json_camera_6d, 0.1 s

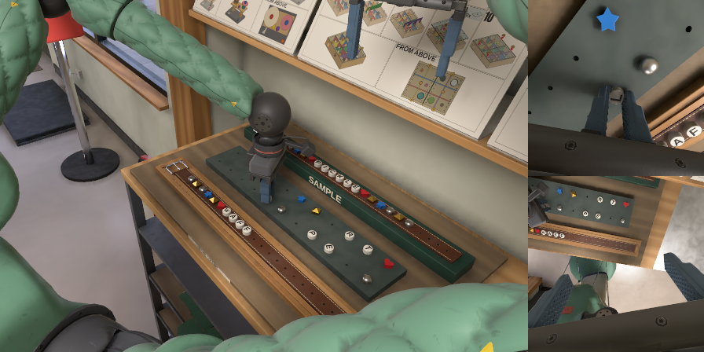R 177 -159 594, -1 80 59, 88 29 -37, 110. L 9 42 1016, -1 80 59, -34 56 -76, 17. Camera 683, 1 -80 -59
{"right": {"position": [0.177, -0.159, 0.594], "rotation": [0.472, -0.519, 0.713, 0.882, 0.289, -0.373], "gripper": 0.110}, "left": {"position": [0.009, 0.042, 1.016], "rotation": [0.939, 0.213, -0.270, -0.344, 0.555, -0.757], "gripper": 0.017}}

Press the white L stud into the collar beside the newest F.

{"right": {"position": [0.177, -0.159, 0.594], "rotation": [0.472, -0.519, 0.712, 0.882, 0.288, -0.374], "gripper": 0.110}, "left": {"position": [0.009, 0.032, 1.008], "rotation": [0.939, 0.212, -0.270, -0.344, 0.557, -0.756], "gripper": 0.000}}
